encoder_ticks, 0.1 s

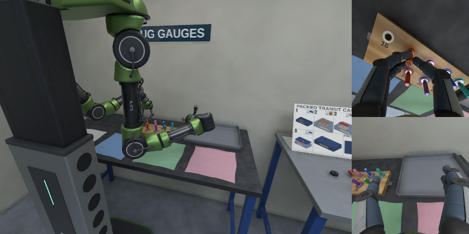R joints 57 -9 116 78 -107 27, 456 -400 180, 93 7 -37, 8 -100 0, 126, tips 0 -75 146, 12 74 147, -12 74 147. L joints -19 23 82 25 -78 137, 605 1 74, -3 4 -100, 47 -88 -5, 3, tips 0 12 144, 12 -8 146, -12 -8 146. Torso joints 696. Base. Camera -465 -545 577, 89 26 -38, 28 -96 1
2697,1944,3365,2931,829,2353,126,0,-75,146,12,74,147,-12,74,147,1837,2312,2981,2337,1164,3611,3,0,12,144,12,-8,146,-12,-8,146,696,0,0,2048

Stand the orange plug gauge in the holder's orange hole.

2697,1944,3365,2931,829,2353,126,0,-75,146,12,74,147,-12,74,147,1836,2311,2971,2337,1176,3606,0,0,3,141,12,0,142,-12,-2,143,696,0,0,2048
